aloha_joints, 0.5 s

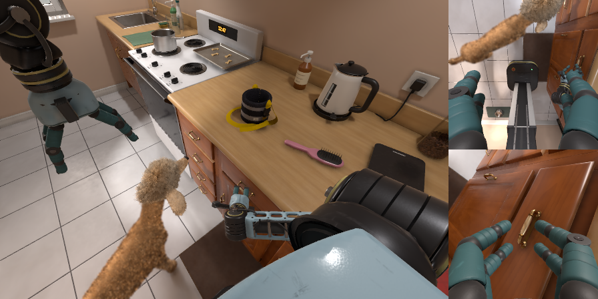R joints -14 39 -39 112 -28 -83 103, 358 -317 86, 50 -56 -67, 44 -50 74, 31, tips 19 -23 131, 19 23 131, -19 24 131, -19 -23 131. L joints 113 10 -93 74 -69 98 -25, 472 -1 494, 0 0 -100, 0 -100 0, 112, tips 19 66 131, 19 -66 131, -19 -66 131, -19 66 131. Torso joints 794. Camera 111 -42 767, 53 -41 -74, -61 -79 0
[1.976, 0.171, -1.615, 1.293, -1.196, 1.703, -0.431, 1.00, 0.019, 0.066, 0.131, 0.019, -0.066, 0.131, -0.019, -0.066, 0.131, -0.019, 0.066, 0.131, -0.236, 0.681, -0.677, 1.948, -0.495, -1.442, 1.796, 0.27, 0.019, -0.023, 0.131, 0.019, 0.023, 0.131, -0.019, 0.024, 0.131, -0.019, -0.023, 0.131, 0.794]

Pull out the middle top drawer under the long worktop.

[1.976, 0.172, -1.615, 1.294, -1.196, 1.703, -0.431, 1.00, 0.019, 0.066, 0.131, 0.019, -0.066, 0.131, -0.019, -0.066, 0.131, -0.019, 0.066, 0.131, -0.170, 0.666, -0.650, 1.734, -0.463, -1.269, 1.819, 0.22, 0.019, -0.021, 0.131, 0.019, 0.020, 0.131, -0.019, 0.021, 0.130, -0.019, -0.020, 0.131, 0.794]
